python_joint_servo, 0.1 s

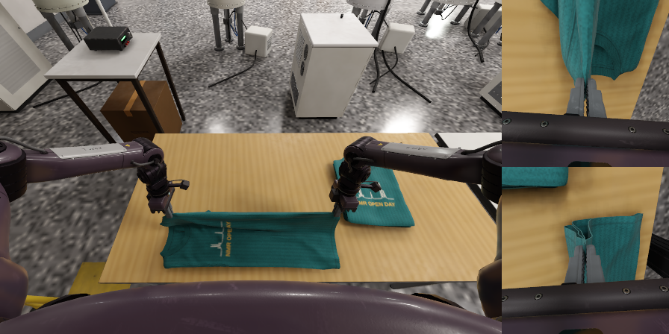R joints 79 45 -120 78 -64 9 34, 422 -321 125, -26 0 -97, -97 0 26, 3. L joints 79 43 -121 79 -63 8 37, 418 304 122, -27 0 -96, -96 -1 27, 3. Torso joints 930. Base. Head 0 54. Camera 130 0 831, 58 0 -82, 0 -100 0
right.servo_j([1.382, 0.784, -2.094, 1.357, -1.113, 0.149, 0.591])
right.gripper.move(0.003)
left.servo_j([1.381, 0.753, -2.103, 1.375, -1.107, 0.143, 0.653])
left.gripper.move(0.003)
torso.move(0.930)
base.move(0.000, 0.000, 0.000)
head.move(-0.001, 0.948)

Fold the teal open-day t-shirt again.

right.servo_j([1.373, 0.771, -2.095, 1.334, -1.108, 0.154, 0.585])
right.gripper.move(0.000)
left.servo_j([1.372, 0.741, -2.104, 1.353, -1.101, 0.147, 0.647])
left.gripper.move(0.000)
